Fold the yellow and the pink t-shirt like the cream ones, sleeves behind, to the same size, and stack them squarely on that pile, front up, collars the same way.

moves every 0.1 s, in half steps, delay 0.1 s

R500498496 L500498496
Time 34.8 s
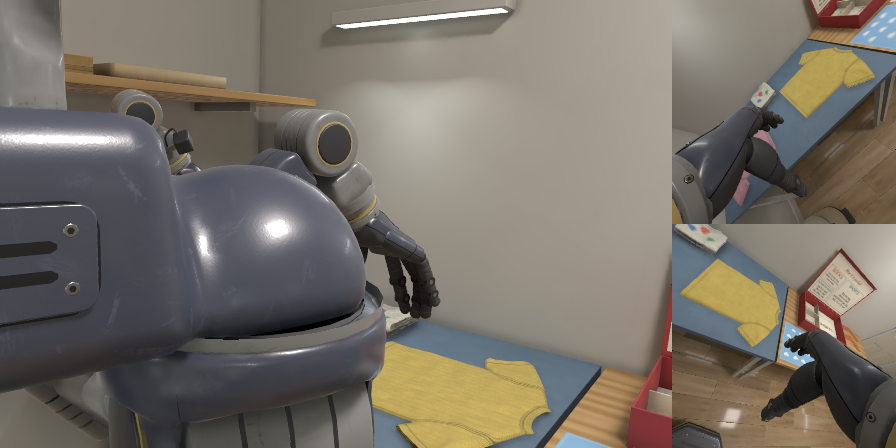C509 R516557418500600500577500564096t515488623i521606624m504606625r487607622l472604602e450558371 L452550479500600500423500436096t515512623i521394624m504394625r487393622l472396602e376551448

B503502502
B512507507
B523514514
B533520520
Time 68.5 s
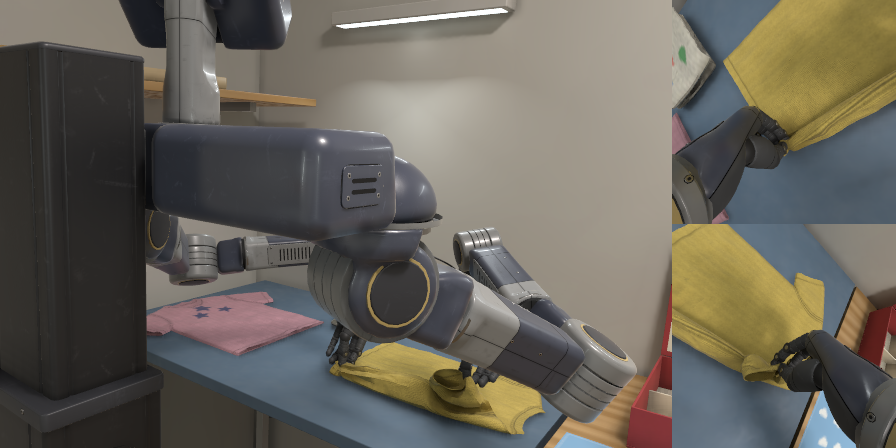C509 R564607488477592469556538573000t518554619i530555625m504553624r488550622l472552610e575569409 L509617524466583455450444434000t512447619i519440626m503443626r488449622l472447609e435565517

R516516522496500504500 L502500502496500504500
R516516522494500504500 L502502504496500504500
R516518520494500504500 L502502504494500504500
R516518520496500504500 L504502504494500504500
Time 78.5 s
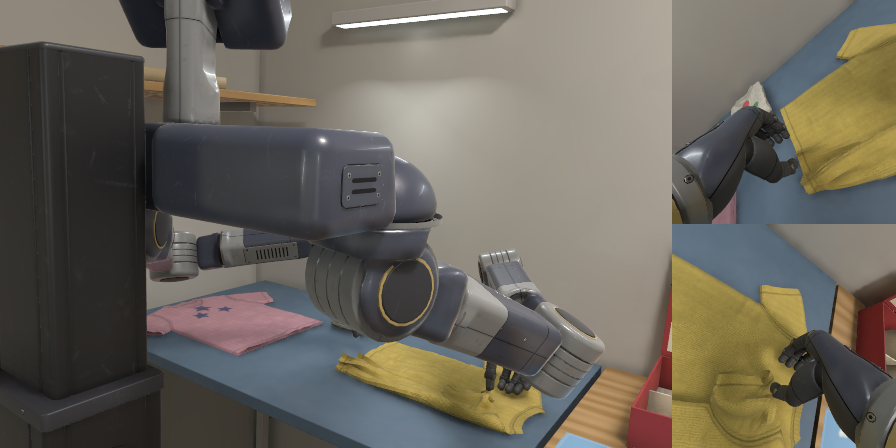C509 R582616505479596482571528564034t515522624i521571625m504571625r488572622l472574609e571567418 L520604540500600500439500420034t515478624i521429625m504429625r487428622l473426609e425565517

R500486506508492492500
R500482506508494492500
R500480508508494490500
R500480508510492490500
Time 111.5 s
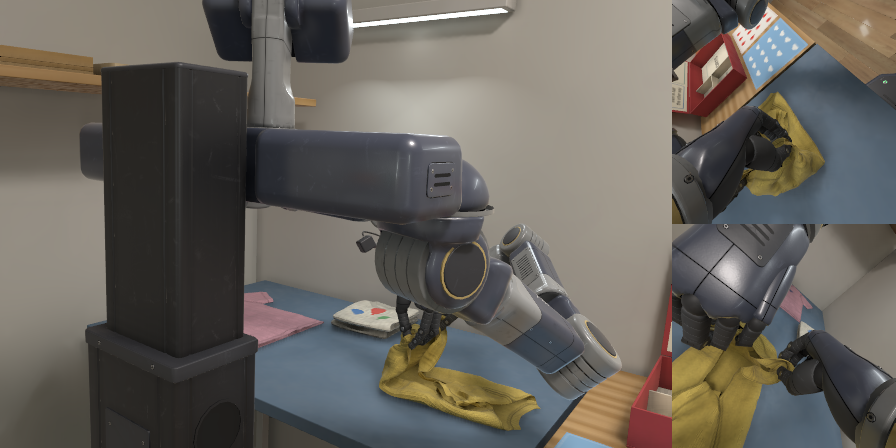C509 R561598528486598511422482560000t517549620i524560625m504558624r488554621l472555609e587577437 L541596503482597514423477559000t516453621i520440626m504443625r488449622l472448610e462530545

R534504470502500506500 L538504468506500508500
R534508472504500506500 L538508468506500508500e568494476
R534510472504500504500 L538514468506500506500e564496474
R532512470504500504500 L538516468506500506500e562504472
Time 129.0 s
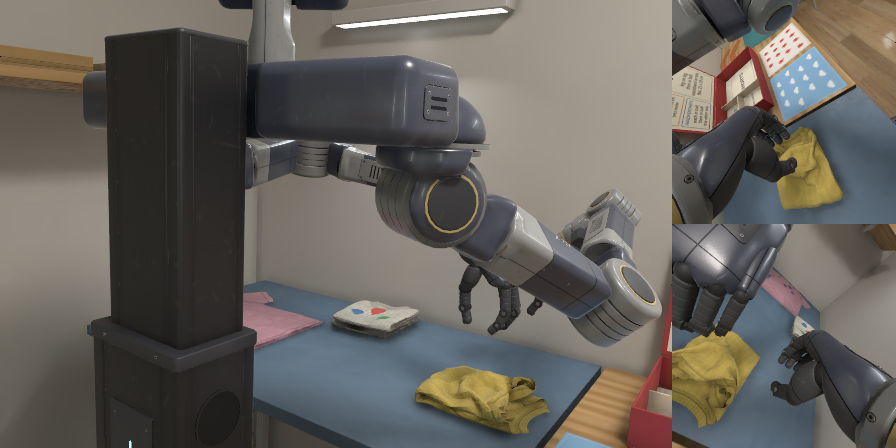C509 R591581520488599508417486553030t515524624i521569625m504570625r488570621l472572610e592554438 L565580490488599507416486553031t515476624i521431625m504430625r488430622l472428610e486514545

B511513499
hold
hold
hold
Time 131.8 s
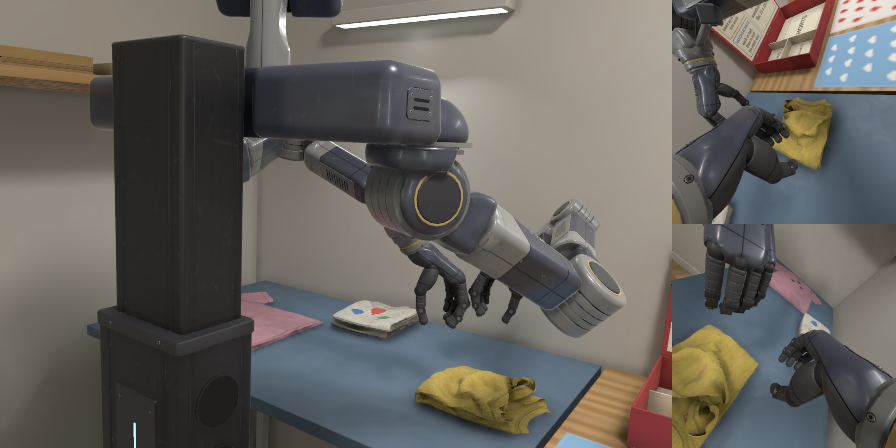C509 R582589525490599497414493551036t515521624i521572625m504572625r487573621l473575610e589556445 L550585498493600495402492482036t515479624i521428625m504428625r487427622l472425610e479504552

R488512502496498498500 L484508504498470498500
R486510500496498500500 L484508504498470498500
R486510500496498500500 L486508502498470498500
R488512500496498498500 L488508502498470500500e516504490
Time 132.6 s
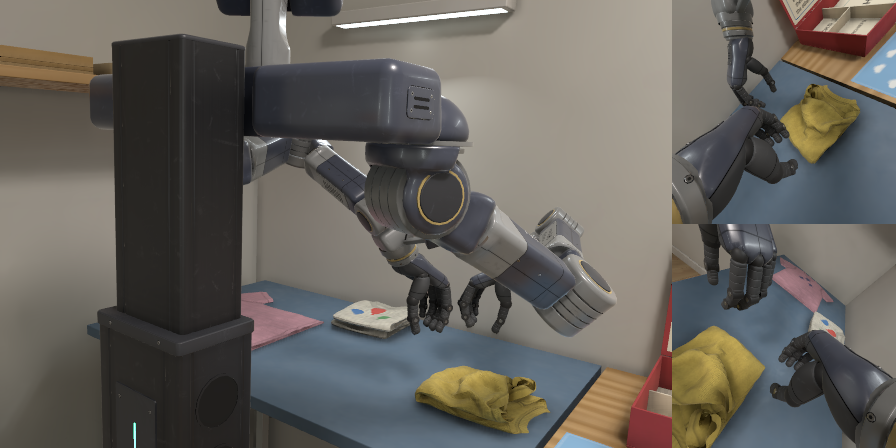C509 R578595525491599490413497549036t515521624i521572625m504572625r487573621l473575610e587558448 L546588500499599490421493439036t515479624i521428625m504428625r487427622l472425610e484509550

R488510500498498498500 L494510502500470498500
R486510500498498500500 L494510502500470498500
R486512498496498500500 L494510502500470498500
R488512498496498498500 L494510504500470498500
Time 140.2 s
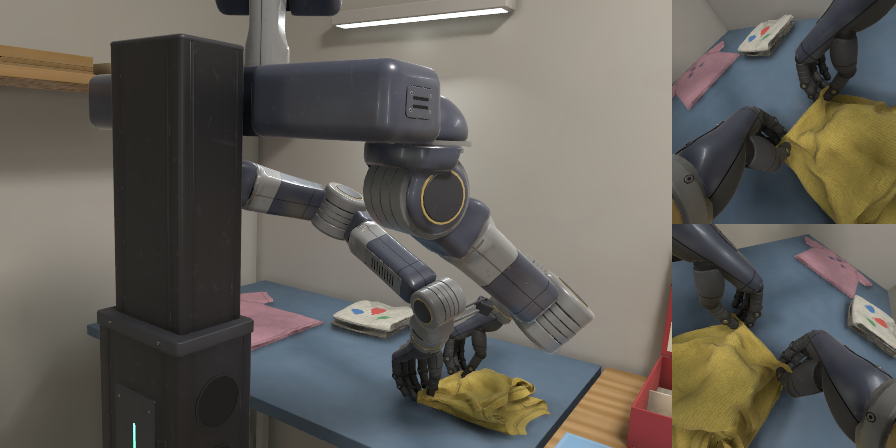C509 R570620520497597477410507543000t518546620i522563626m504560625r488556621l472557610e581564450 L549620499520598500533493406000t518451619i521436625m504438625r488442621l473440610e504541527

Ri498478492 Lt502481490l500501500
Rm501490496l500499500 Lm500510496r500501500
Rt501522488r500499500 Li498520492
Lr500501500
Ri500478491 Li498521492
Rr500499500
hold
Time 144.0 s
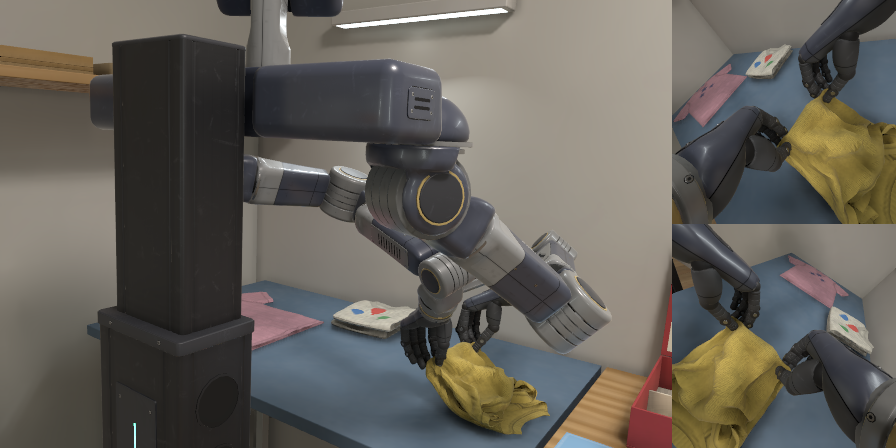C509 R574602518486597481414498550000t519548620i516562626m504557625r487552622l472554610e586562445 L552602498518598507526503403000t518451619i523437626m504441625r488444622l473442610e507529526

R504448508504510508500 L494450512508508502500i497522492m501509496
R504448508506510508500 L494450514508510502500
R504450510506510506500e512484498 L496452516508510500500t501479488r500501500l500501500e496462512
R504452510506510506500e510486502 L494454518508510500500i498523491e496450508
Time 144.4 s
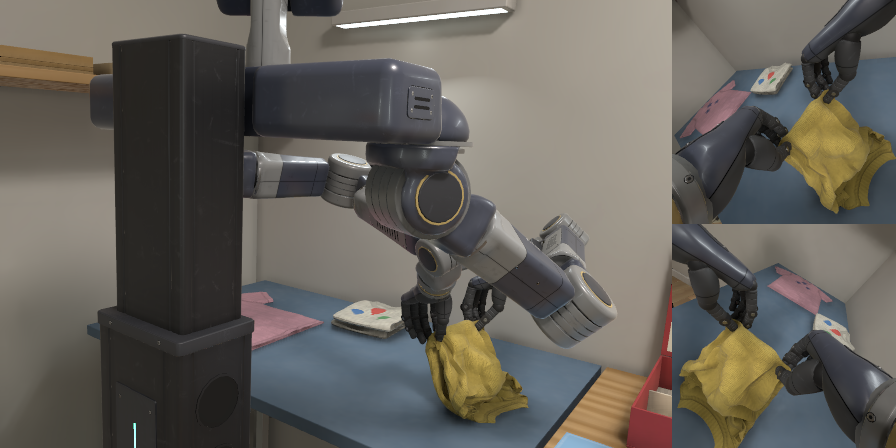C509 R575591520480597486417491556000t519548620i516562626m504558625r487552622l472554610e587559444 L552591501517598512518509402000t518451620i522437626m504442625r488445622l473443610e506522529

R502452512504510506500e506488502 L492456518508510502500e496442506
R500454514504512506500e506488502 L492458520508510502500e492438506
R498456516506514506500 L490460524506512500500e486438508
R496456518506514504500 L486460528506512500500e478448518
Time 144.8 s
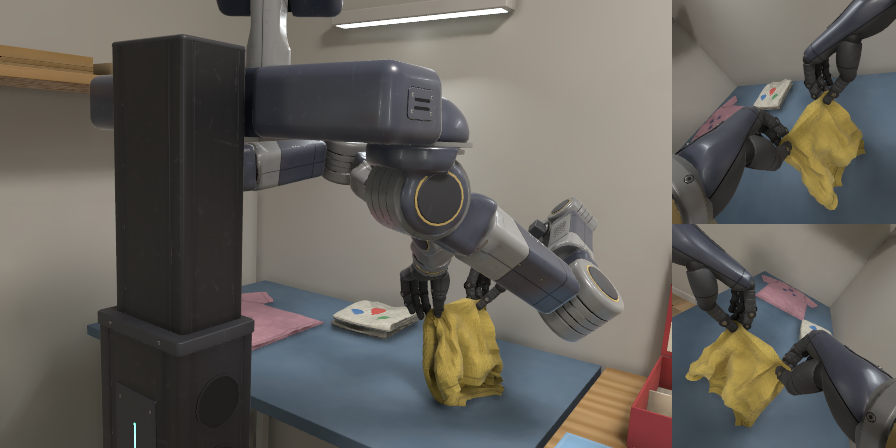C509 R576582523474596491423485562000t519548620i516562626m504558625r487552622l472554610e589557444 L551582506518597517510515402000t519451620i523437626m504442625r488446622l472444610e504509530

R494458522504514504500 L484460532508512500500e472460526
R490460524504512506500 L482460536508512500500e468464528
R488462526506514506500 L480462540506514500500e462464530
R488464528506516504500 L478466540506514500500
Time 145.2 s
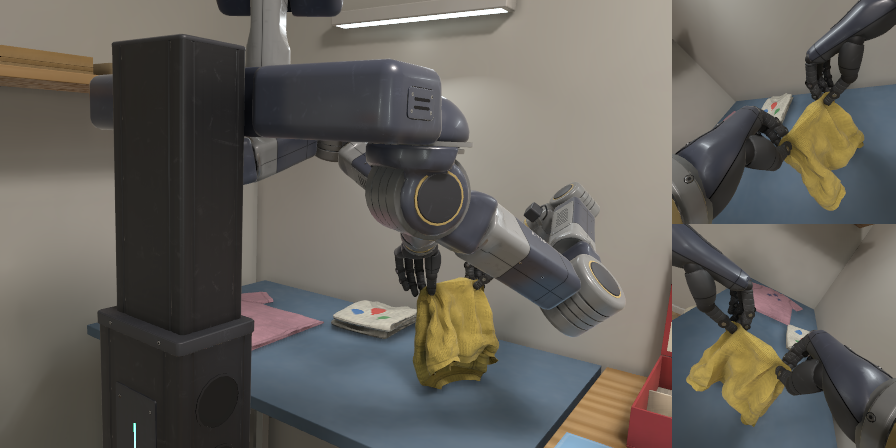C509 R574573528469595497430480568000t519548620i516562626m504558625r487552622l472554610e589556446 L548573514519596520501520402000t519450620i523437626m504442625r488446622l472444610e497500536

R488468528504514502500 L478470540506514500500
R488472528504514504500 L478472542506514500500e452482536
R486476530506514504500 L480476542506514500500
R486480530506514502500 L480478544506514498500t501479488
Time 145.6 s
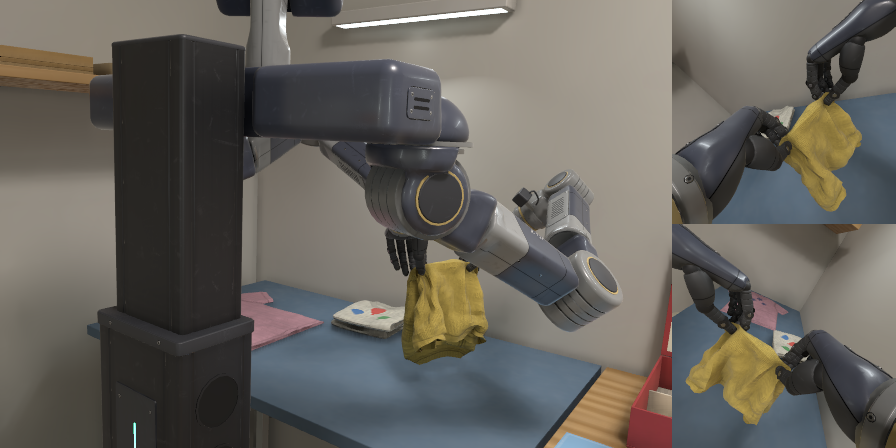C509 R572566535466594504439475575000t519548620i516562626m504558625r487552622l472554610e589555448 L543567524521595522490525404000t519450620i523437626m504442625r488446622l472444610e486495544

R486482528506514502500 L480480544506514498500
R486482530506514504500 L478482544506514498500e442492532
R486484532504514504500 L480484546506514498500r500501500e436508538
R484486532504514502500 L480486548506512498500e432516540
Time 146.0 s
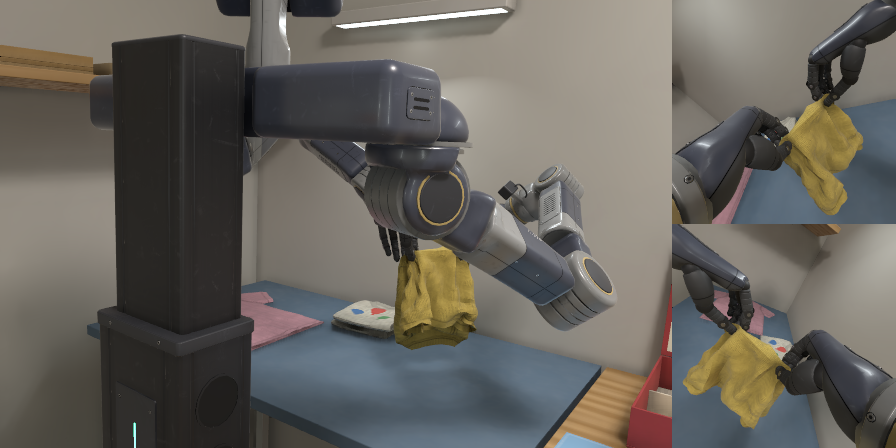C509 R569562542465593511448470580000t519548620i516562626m504558625r487552622l472554610e588556450 L540562534525594524479529407000t519450620i523437626m504443625r488446622l472444610e473492551

R484486532504514502500 L478488548506512498500l500501500e428518538
R486488530504514502500 L480488546504512498500e426520534
R486490528504514502500 L482490542504512498500e430512524
R486494526504512502500 L482492540504512498500e434500514
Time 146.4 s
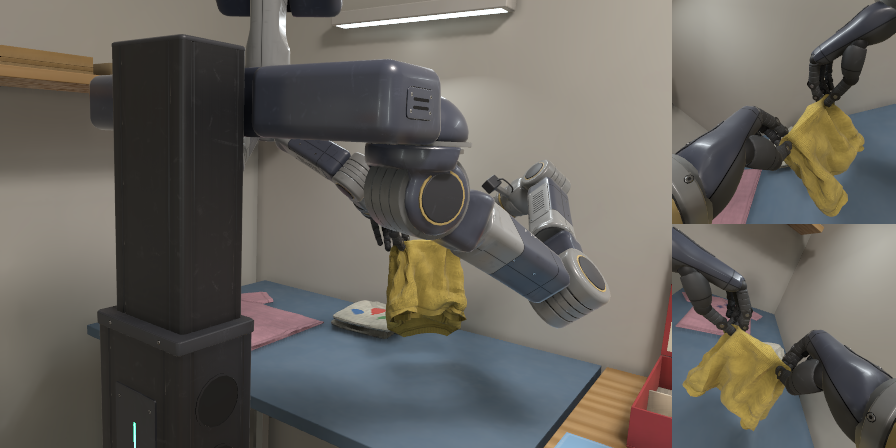C509 R566560550465592518457467584000t519548620i516562626m504557625r487552622l472554610e587556452 L536560544528593524471532410000t519450620i523436626m504443625r488447622l472445610e458495557

R488496522504510500500 L484494536504508498500
R490496518504508500500 L488496528502506498500e454512510
R494498514 L492498520502506498500e462524512
R496498510502504500500 L494500516e472522510
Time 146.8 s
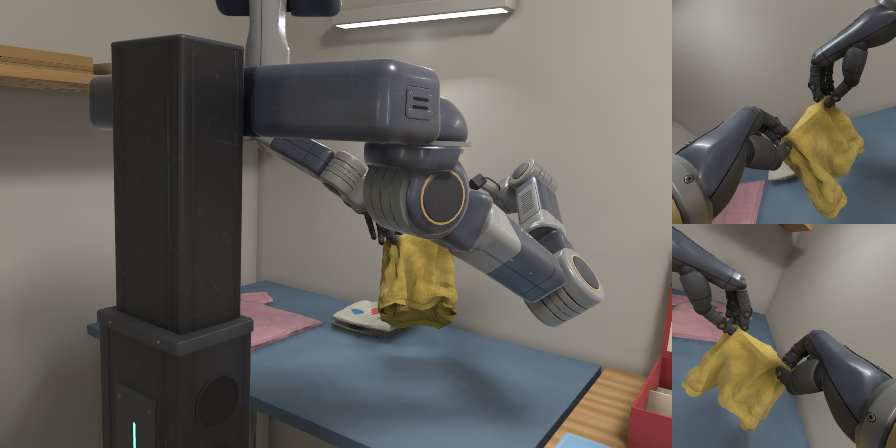C509 R563559555465591522463465586000t519548620i516562626m504557625r487552622l472554610e585556454 L533559551530592524465535413000t519450620i523436626m504443625r488447622l472445610e447497559

L496498508e486514506
L498498502500500500500
hold
hold
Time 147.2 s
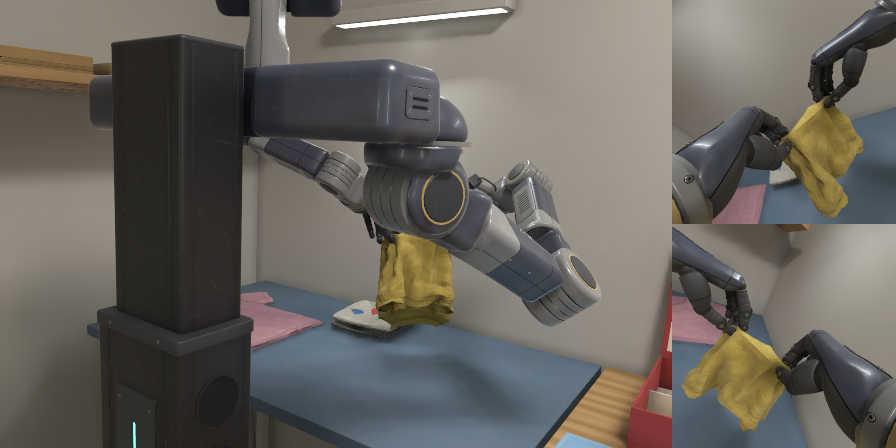C509 R563559556466591523464464586000t519548620i516562626m504557625r487552622l472554610e585556454 L532559553531592524464535414000t519450620i523436626m504443625r488447622l472445610e445499560

hold
R500500498
hold
hold
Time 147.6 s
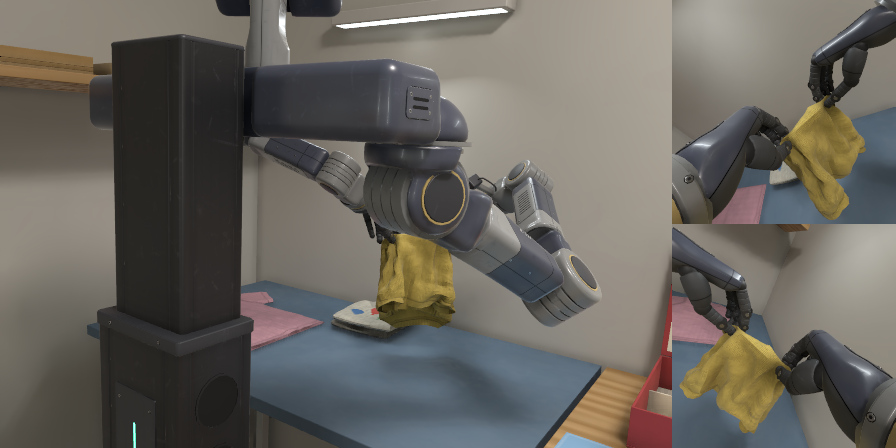C509 R563559556466591523464464586000t519548620i516562626m504557625r487552622l472554610e585556454 L532559553531592525464535414000t519450620i523436626m504443625r488447622l472445610e445499560

hold
hold
hold
hold
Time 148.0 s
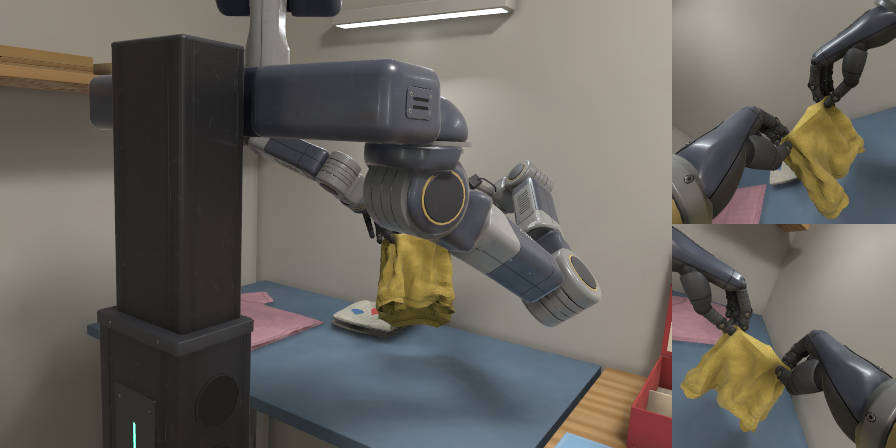C509 R563559556466591523464464586000t519548620i516562626m504557625r487552622l472554610e585556454 L532559553531592525464535414000t519450620i523436626m504443625r488447622l472445610e445499560

hold
hold
hold
hold
hold
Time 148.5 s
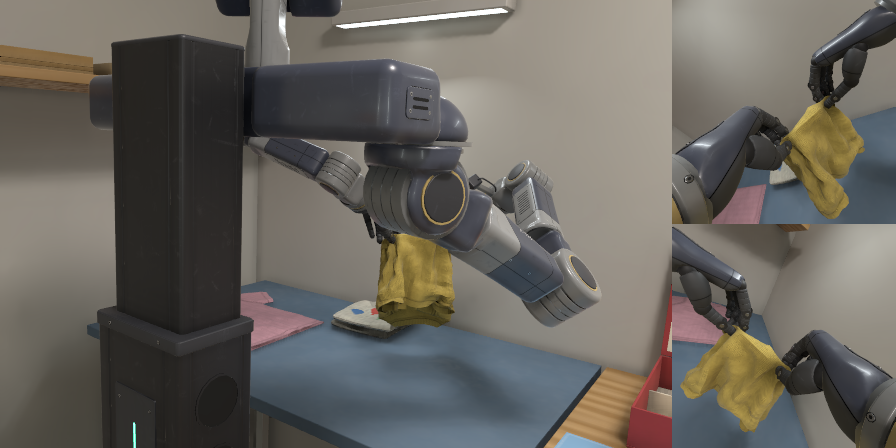C509 R563559556466591523464464586000t519548620i516562626m504557625r487552622l472554610e585556454 L532559553531592525464535414000t519450620i523436626m504443625r488447622l472445610e445499560

hold
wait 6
R498500498502502500500 L496500504502500498500
R496500502504504500500 L494500510506502498500
R494498506506506500500 L492498518506504498500
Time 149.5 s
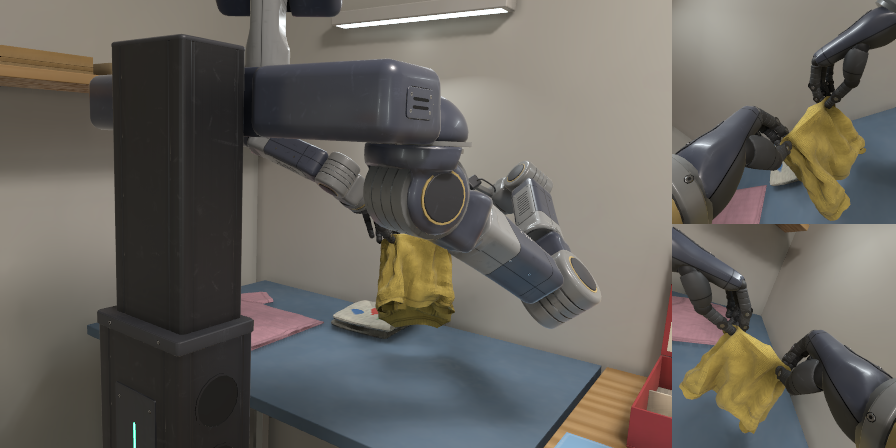C509 R562559557466591525465463586000t519548620i516562626m504557625r487552622l472554610e585557454 L532559554531591526463537415000t519450620i523436626m504443625r488447622l472445610e444499560

R490498512508508500500 L490496522508506500500e466516506
R488498516508510500500 L486498528510508500500e458526506
R486496518510510500500 L486498532510510498500e452520502
R486496520512512500500 L484498536512512498500e444524500
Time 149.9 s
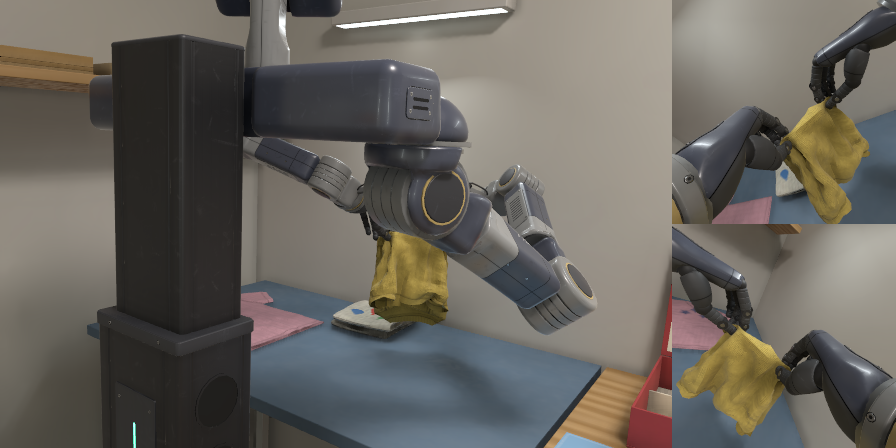C509 R560559561468589533471457586000t519548620i516562626m504557625r487552622l472554610e583560453 L530559561533589530458543420000t519450620i523436626m504443625r488447622l472445610e435502560

R484498522514512500500 L484498538514512500500e442532500
R484498524514512498500t500519490i504478492m500491496 L486498540514512498500
R486498524514512498500t500521489i504477492 L486496542514512498500
R486498522514512500500t499519490i503478492 L486498542514512498500
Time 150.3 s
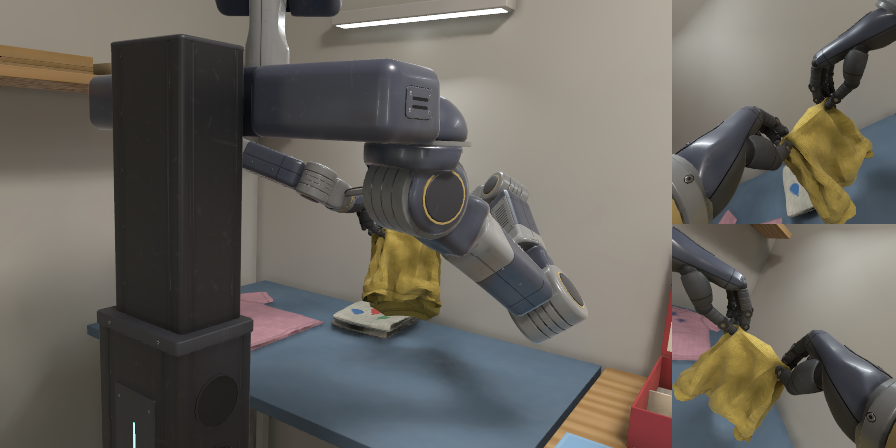C509 R557558567472585545479449583000t521548620i519562626m504557625r487552622l472554610e580563454 L527558570537586536450550429000t519450620i523436626m504443625r488447622l472445610e423506559

R486498522514514498500t497513494i501481494m500493497r500499500l500499500e490512502 L488498542512512498500
R486498524514514498500t495506498i501485495m500495498 L488500542512512498500
R486500524514512498500 L488498540514512496500
R488500524512512498500 L488500542514512496500t500479488m500508496e466520488
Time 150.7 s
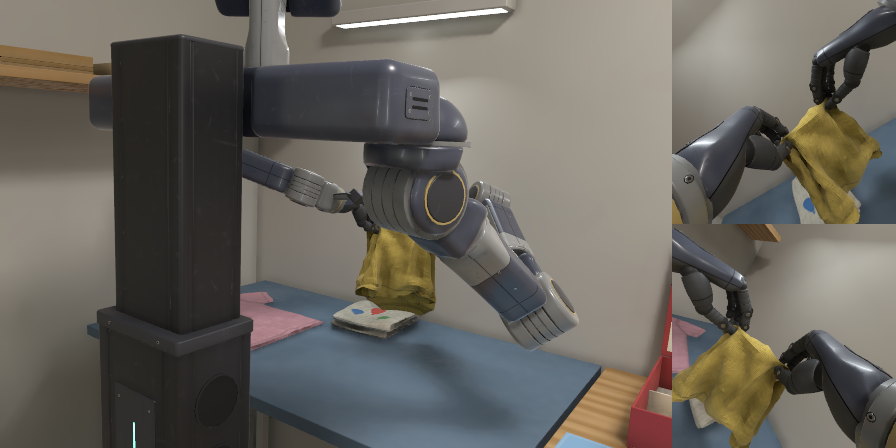C509 R554558573478580556486441579000t521546622i521561627m503556625r487551622l472554610e577567454 L524558579542582540445558440000t519450620i523436626m504443625r488447622l472445610e414509556

R488498526512512496500 L490500542514512496500e470518490
R488500526514512496500 L492500540512512496500
R488500524514514496500t496509496 L492500540512512496500
R490502524512514496500 L492502540512512494500
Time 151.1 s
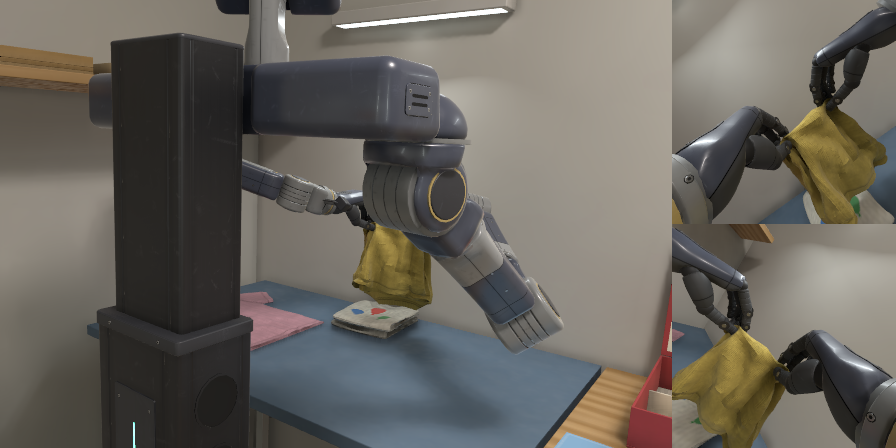C509 R551558581487574566493433574000t521546622i522561626m503556625r487551622l472554610e572569457 L523558590549576544441565453000t519449620i523436626m503444624r488447622l472445610e407514554

R490500524512512496500 L492500540514512494500
R490502526514512496500 L494500540514512496500
R490502526514512496500 L494502540512512496500
R492504526512514496500 L496502540512512494500
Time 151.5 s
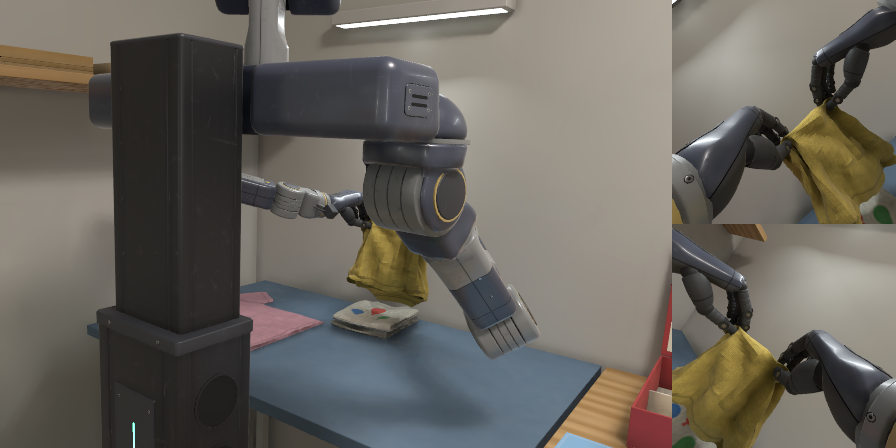C509 R549559588495567574497426567000t521545622i522561626m503556625r487551622l472554610e565573460 L522559599555570546439571465000t519449620i523436626m503444624r488447622l472445610e402526551

R494502526512514494500 L496502540512512494500
R494504526512512494500 L498504540512512494500
R494502526512512494500 L498504540512512494500
R494504524512512494500 L498504536510510494500
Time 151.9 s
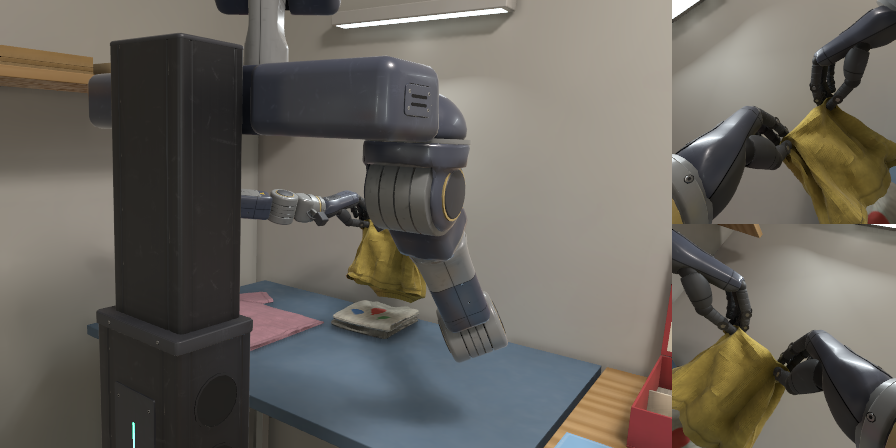C509 R548559595505561579500421561000t521545622i522561626m503556625r487551622l472554610e554577465 L521560609562563546440576477000t519449620i523436627m503444624r488447622l472445610e403545546

R494504522510510494500 L500504532510510494500
R496504518508510494500 L500502528510508494500i497525490
R498504514508508494500 L500502524506506494500t500482490i497523491m501507497
R498502510506506496500 L500500516504506496500t499484491i498522492m501506497
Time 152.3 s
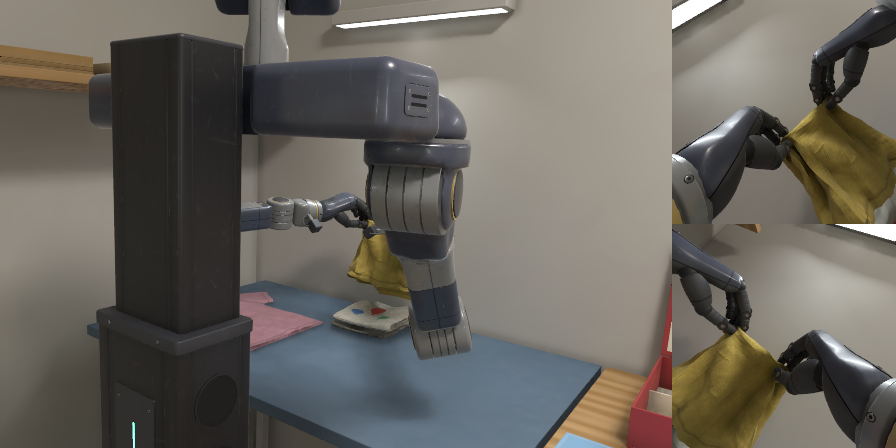C509 R547561599512556582500417556000t521546622i522561626m503556625r487551622l472553610e543578468 L521561615567558546442580485000t519449619i522436627m503444624r488447622l472445610e410558543

R500500506504504498500 L500500510504504498500t499491496i499518494m501504498
Lt498497499i499515496m501502499
hold
hold
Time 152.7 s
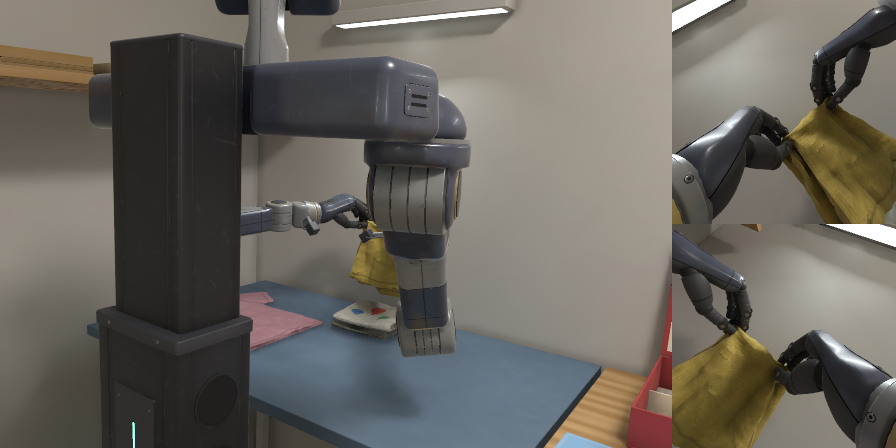C509 R547561600514554583500416555000t521546622i522561626m503556625r487551622l472553610e540578469 L522561617569557545442580487000t519451621i522437627m504444624r488447622l472445610e412560543

Lt498494498
hold
R500498498
Lm500503499r500501500l500501500
hold
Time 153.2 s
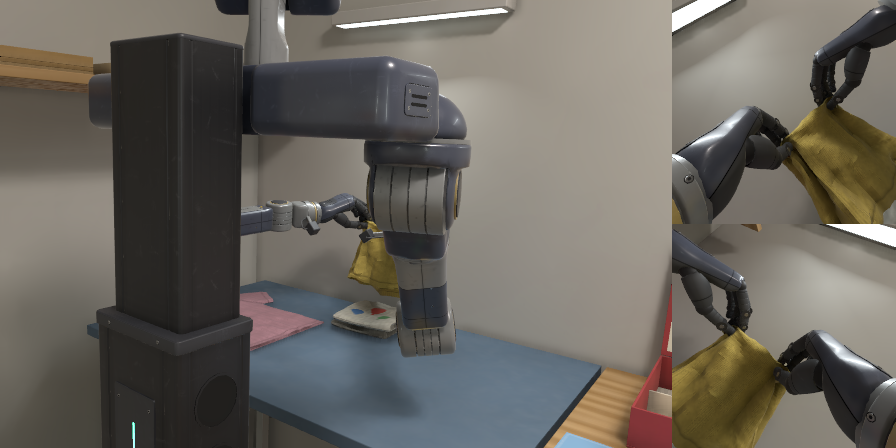C509 R547561600514554583501416555000t521546622i522561626m503556625r487551622l472553610e540578469 L522561617568557545442580487000t519452621i522437627m504444624r488447622l472445610e411560543

hold
hold
hold
hold
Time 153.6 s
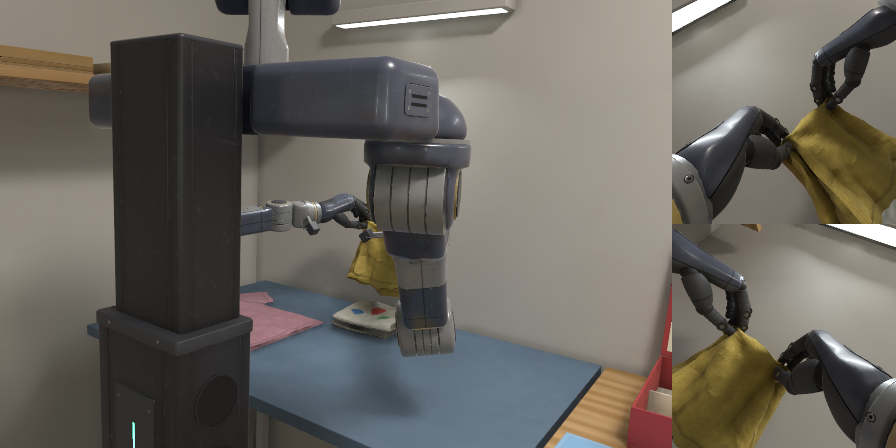C509 R547561600514554583501416555000t521546622i522561626m503556625r487551622l472553610e540578469 L522561617568557545442580487000t519452621i522438627m504444625r488448622l472446610e411560543

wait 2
B502500500
B510500500
B522501500
B530501500
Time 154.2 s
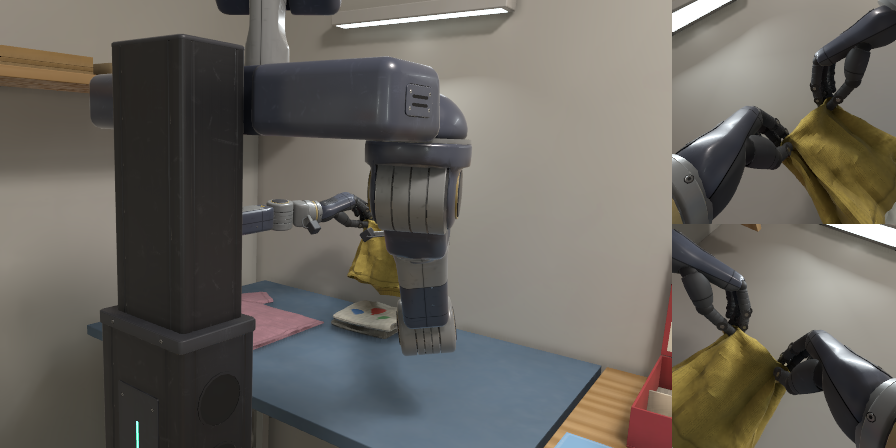C509 R549560603514554583500416555000t521546622i522561626m503556625r487551622l472553610e543578473 L523560619569556546442581487000t519452621i522438627m504444625r488448622l472446610e414560546

B528501500
B517501500
hold
Lt499491496i498515495m500503499
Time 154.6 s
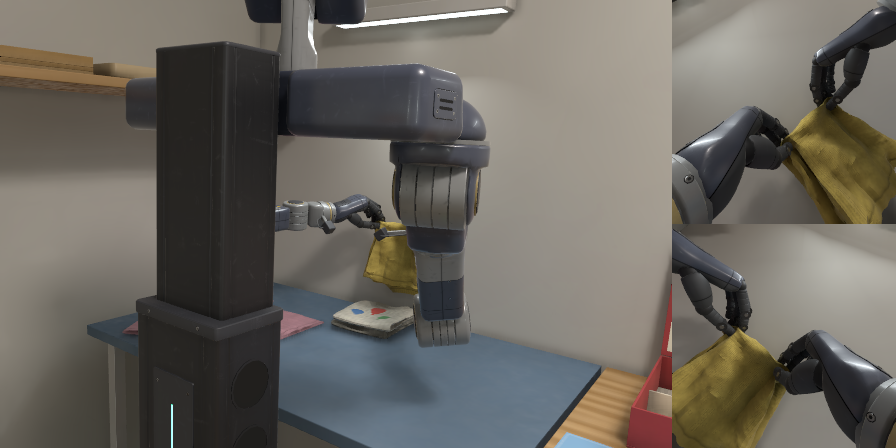C509 R556562612514555582501417555000t521545622i522561626m503556625r487551622l472553610e548579479 L530562629568557545442580486000t519452621i522438627m504444625r488448622l472446610e419560553

Lt499487494i498517494m500504498
Lt498492497i499514496m500503499
R510506506
Rt496512495i499484495m501494498 Li499514495
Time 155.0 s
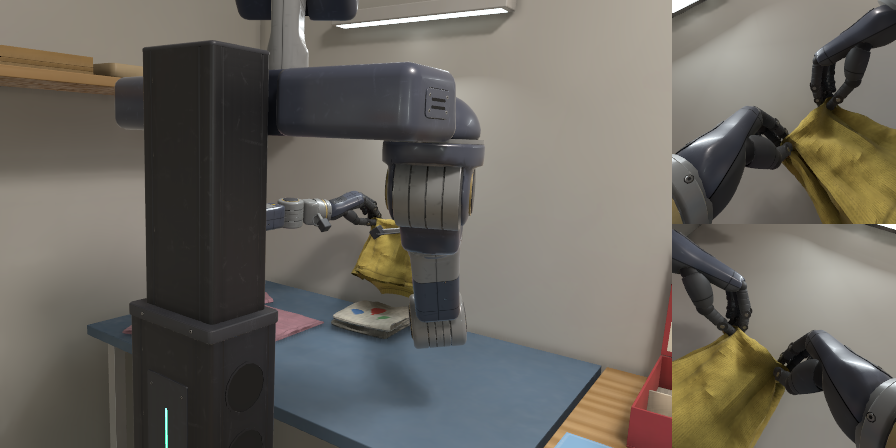C509 R554561611514555583501417555000t521546622i522561626m503556625r487551622l472553610e547578479 L529561627568557545442580487000t518452622i522438627m503445625r488448622l472446610e419560553

Rt496509497i499486496m501495498 Li498514495r500501500l500501500
Lm501504498
Rt496510496r500499500l500499500
hold
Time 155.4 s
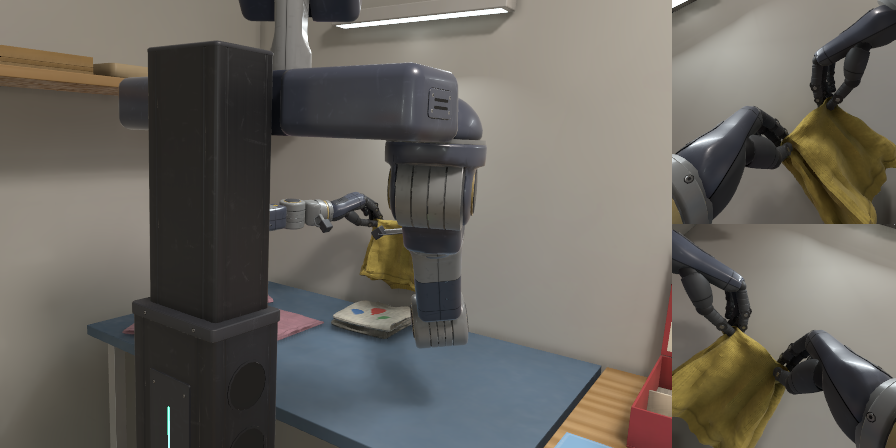C509 R554560610514554583500416555000t521545622i522561627m504556626r487551622l472553610e547578479 L529561627569557546442580487000t518452622i521438627m504445625r488448622l472447610e419560553

Rt496512495i499485494m500494497
Rt496510496i499486495m500495498
hold
hold
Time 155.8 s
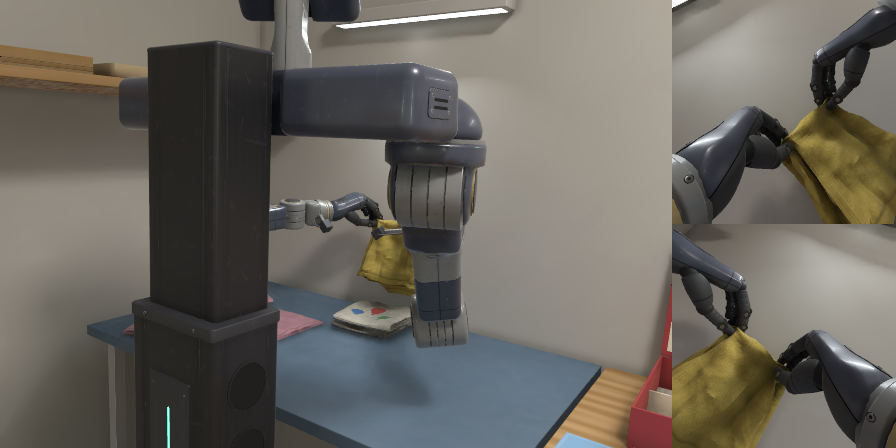C509 R554561611514554583501416555000t521545622i522561627m504556626r487550622l472553610e547578479 L529561627568557545442580487000t518452622i521438627m504445625r488449622l472447610e419560553

hold
hold
hold
hold
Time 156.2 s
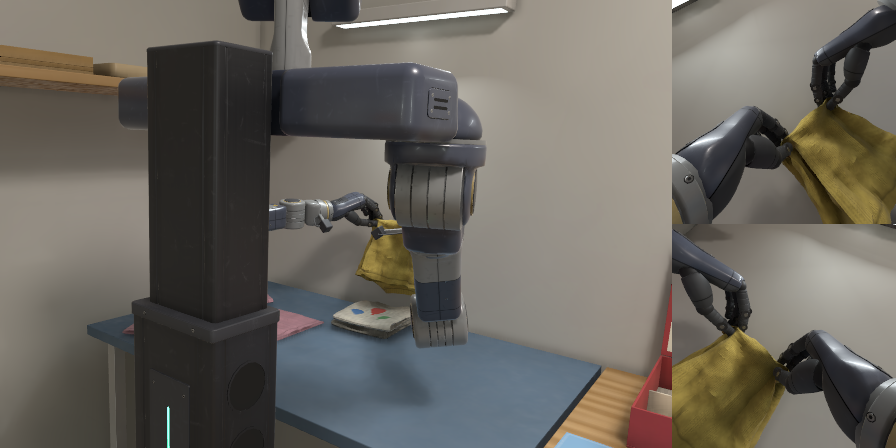C509 R554561610514554583501416555000t521545622i522561627m504556626r487550622l472553610e547578479 L529561627568557545442580487000t518452622i521438627m504445625r488449622l472447610e419560553

hold
hold
hold
hold
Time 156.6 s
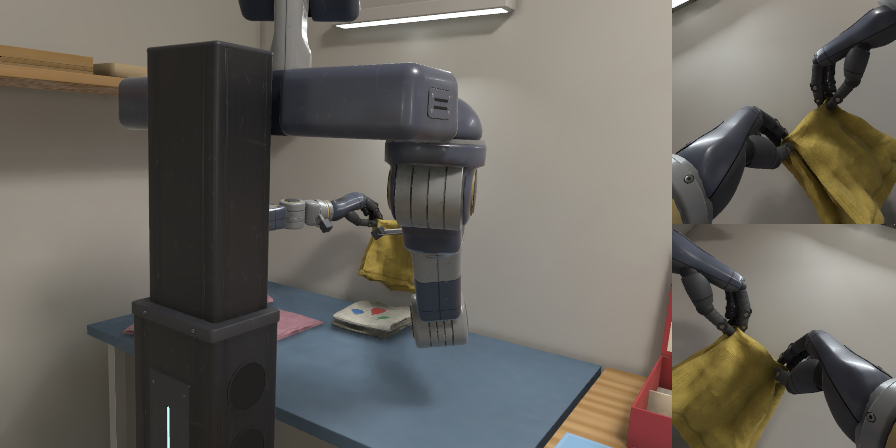C509 R554561610514554583501416555000t521545622i522561627m504556626r487550622l472553610e547578479 L529561627568557545442580487000t518452622i521438627m504445625r488449622l472447610e419560553

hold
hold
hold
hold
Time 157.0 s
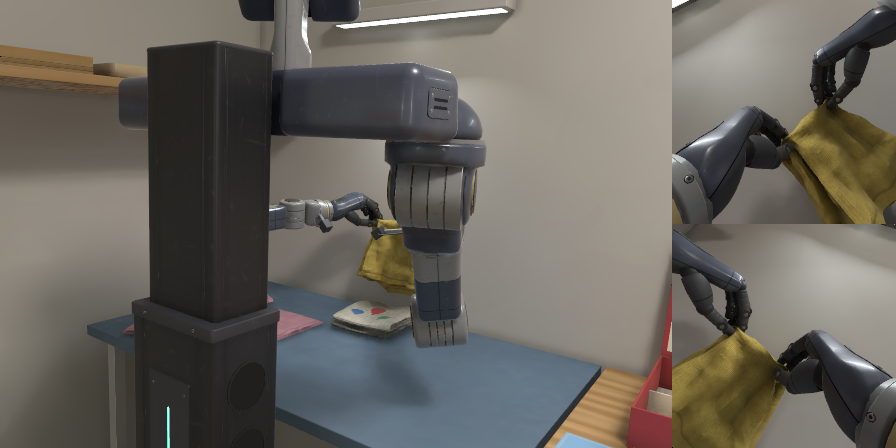C509 R554561610514554583501416555000t521545622i522561627m504556626r487550622l472553610e547578479 L529561627568557545442580487000t518452622i521438627m504445625r488449622l472447610e419560553

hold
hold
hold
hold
